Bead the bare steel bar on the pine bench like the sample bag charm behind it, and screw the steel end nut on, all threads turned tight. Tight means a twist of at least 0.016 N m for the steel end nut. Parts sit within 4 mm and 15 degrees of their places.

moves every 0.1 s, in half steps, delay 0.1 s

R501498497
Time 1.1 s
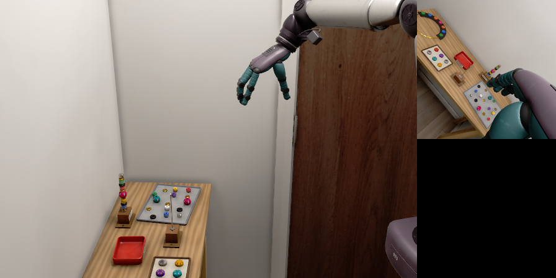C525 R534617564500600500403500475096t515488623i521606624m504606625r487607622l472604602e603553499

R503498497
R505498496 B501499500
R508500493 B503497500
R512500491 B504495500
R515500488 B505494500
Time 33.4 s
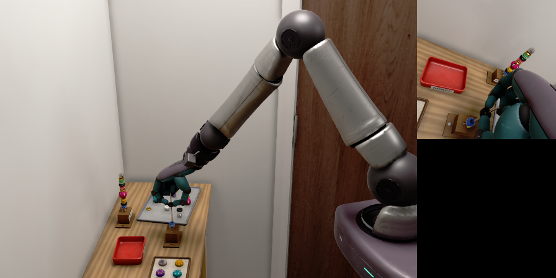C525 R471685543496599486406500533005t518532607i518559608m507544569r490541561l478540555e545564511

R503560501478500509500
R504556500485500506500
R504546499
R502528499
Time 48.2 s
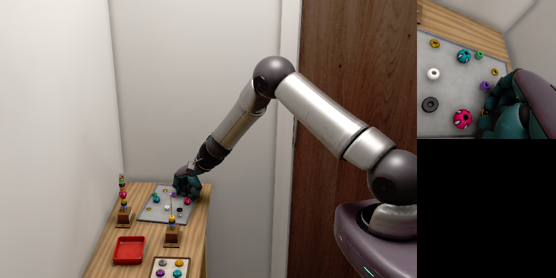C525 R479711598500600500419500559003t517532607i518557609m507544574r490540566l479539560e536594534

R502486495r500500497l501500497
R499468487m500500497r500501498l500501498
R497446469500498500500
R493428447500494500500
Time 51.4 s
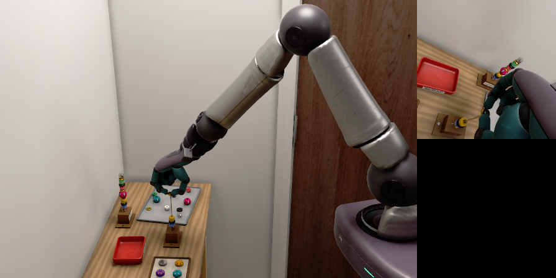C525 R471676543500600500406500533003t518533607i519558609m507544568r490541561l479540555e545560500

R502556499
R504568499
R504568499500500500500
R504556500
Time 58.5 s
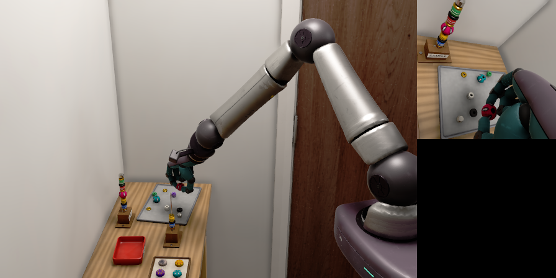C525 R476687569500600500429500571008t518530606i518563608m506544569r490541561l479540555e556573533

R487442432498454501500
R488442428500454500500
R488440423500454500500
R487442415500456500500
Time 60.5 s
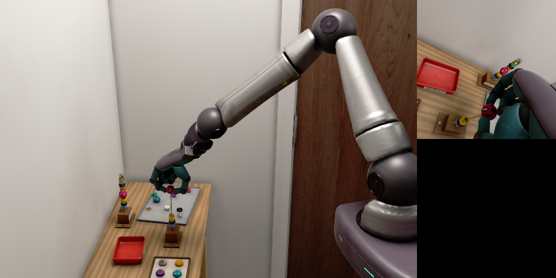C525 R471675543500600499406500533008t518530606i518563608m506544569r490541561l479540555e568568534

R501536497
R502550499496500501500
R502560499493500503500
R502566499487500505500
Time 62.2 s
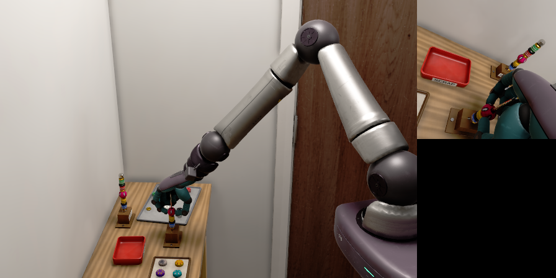C525 R471691543497600492406500533010t517529607i518564608m506544569r490541561l479540555e559574537

Rt500498500i500503500m500500501r500500501
Rm500500503r500500502l500500502
Rm500500504r500498503l500499503
R503498507m500500504r500499503
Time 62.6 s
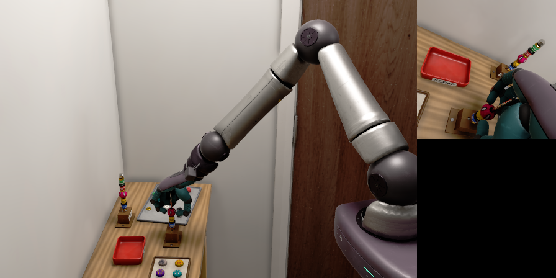C525 R471691543497600492406500533015t518526607i518568608m506543571r490541562l478540556e559574537

R505498524r500499503l501499502
R504500550500506500500
R502504578499518498500m500500501r500500502l500500501
R498508597501530497500l500500501
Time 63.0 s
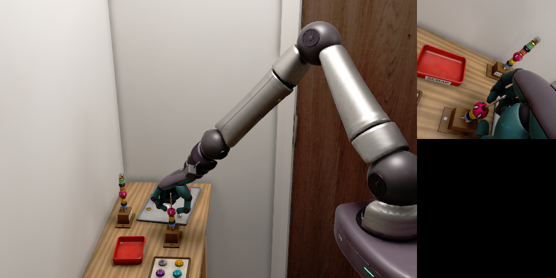C525 R471691547497600492406500535015t518526607i518568608m506543574r490540565l479539559e561576539

R493510601501540497500e477516500
R489510596503546497500
R486510587503548497500
R486508582505550496500
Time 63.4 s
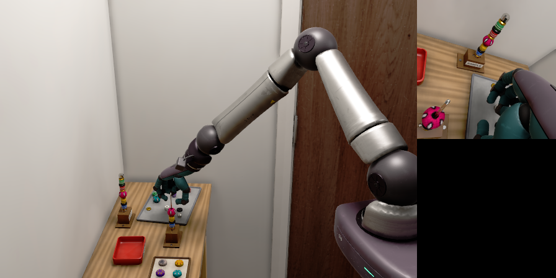C525 R470693563497600493416501554015t518526607i518568608m506543574r490540566l478539560e559580541

R487508578506550498500
R486508576506550498500
R485510574504548499500
R485510574503548497500
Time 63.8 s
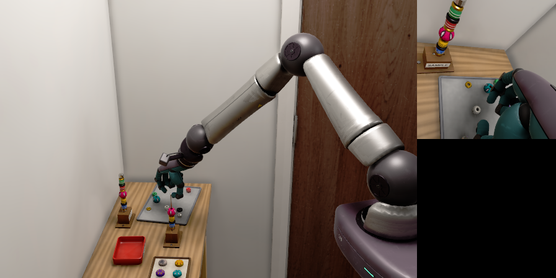C525 R467695576497600496434501575015t518526607i518568608m506543574r490540566l478539560e552582539

R486510576503550497500
R487512578505550496500
R486514580505550496500
R484518587503548497500
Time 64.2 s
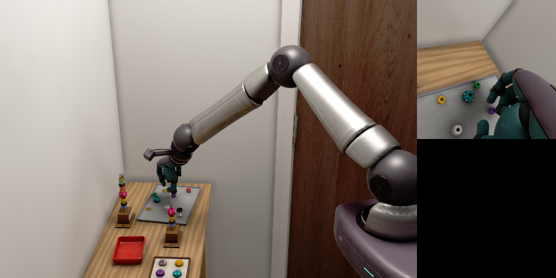C525 R465697589498600498457501590015t518526607i518568608m506543574r490540566l478539560e546589539

R482522594503546497500
R485526589504538499500
R490526574504526499500
R496520551
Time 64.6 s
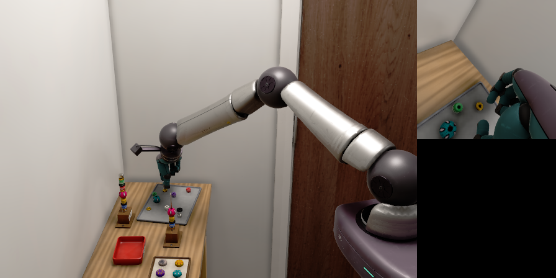C525 R462701603500600499479501598015t518526607i518568608m506543574r490540566l478539560e539602541

hold
hold
hold
hold
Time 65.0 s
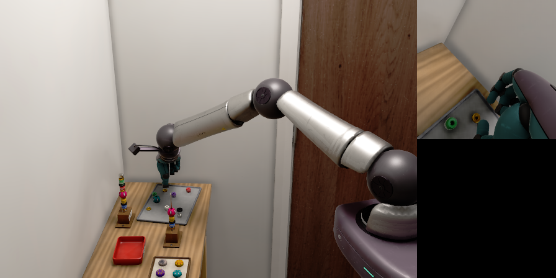C525 R461703608500600500483500599015t518526607i518568608m506543574r490540566l478539560e537610542

R502498499
R502500499t500502500i500499500
R502508499t500503499i500497499m500500499r500500499l500500499
R502518499t500503500m501500500r500501500l501500500
R501528497t500502499m500500499r500500499l500500499
R503532497t500501500i500499500m500500501r500500501l501500500
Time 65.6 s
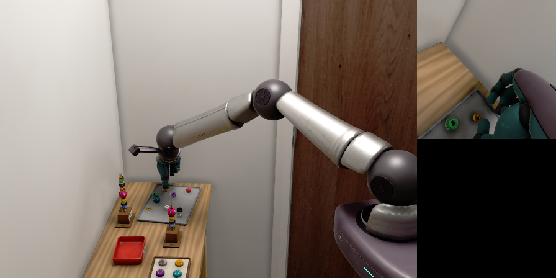C525 R461705608500600500483500599012t518528606i518566608m506543574r490540566l478539559e537611543

R503530497t500500499i500498499m500500499r500500499
R504524499t500499500i500500501m500500501r500500501
R502514499t500501500i500498500m500500499r500500499l500500499
Rt500500501i500500501m500500501r500500501l500500501
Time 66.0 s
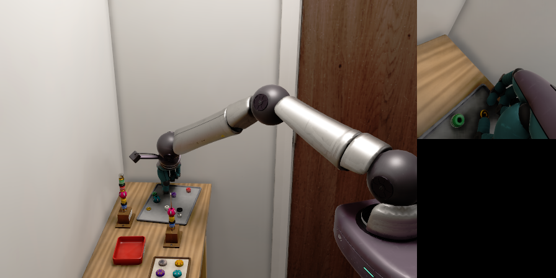C525 R461710608500600500483500599010t518529606i518565607m506543573r490540566l479539559e536614543

hold
Ri500501500l500500501
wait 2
Rt500505500i500495500
hold
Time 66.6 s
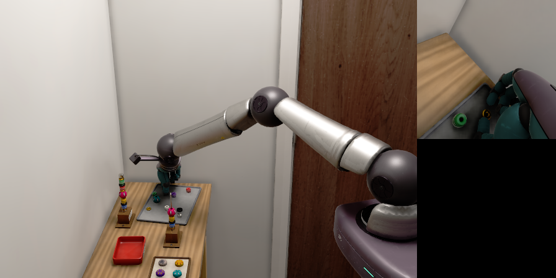C525 R461711608500600500483500599010t518529607i518565608m506543574r490540566l479539560e535615543

Ri501495500
Ri501495500
Rt500501500i501495500
Rt500498500i500499500
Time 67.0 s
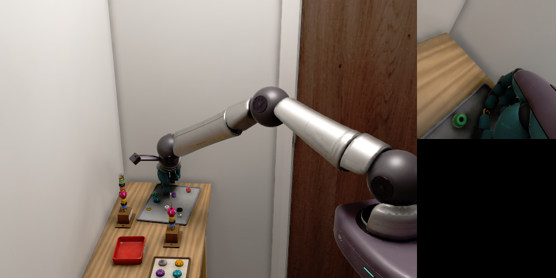C525 R461711608500600500483500599003t518534607i518560608m506543574r490540566l479539560e535615543

Rt500500498i500498498m500500499r500500498l500500499
Ri500499498m500500497r500500497l501500497
R502488495t500502499i500497499
R505474490m500500497r500500497l501500497
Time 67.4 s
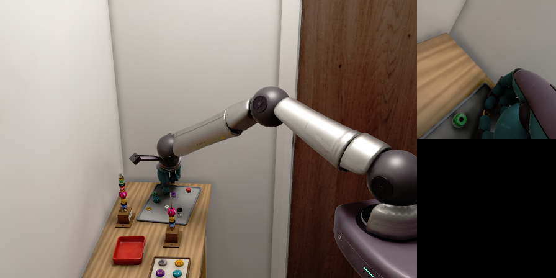C525 R461711608500600500483500599003t517532606i518558608m506543573r490540565l479539559e535615543

R506452472500494500500m500500497l500501498
R510432447498484501500r500501498
R513420422498472501500r500501498l500501499e533384481
R517420408500462500500
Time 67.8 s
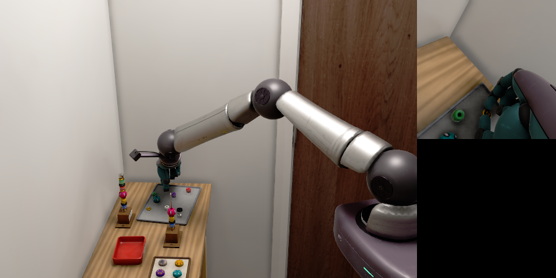C525 R461705605500600500480500598003t517533607i518558608m506543569r490540562l479540556e537608542

R517428404500454500500
R517438408500452500500
R516444413498450501500
R515450415498450501500
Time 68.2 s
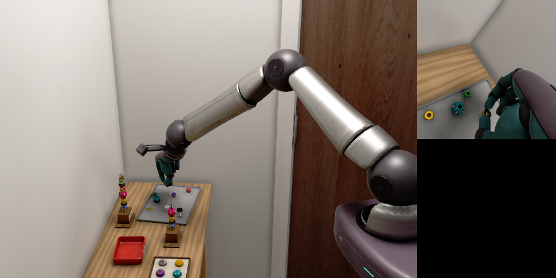C525 R464693590500600500459499591003t518533607i518558608m506543569r490541561l479540555e544589538

R515452415500448500500
R514454418500448500500
R514452418500448500500
R513452416498450501500
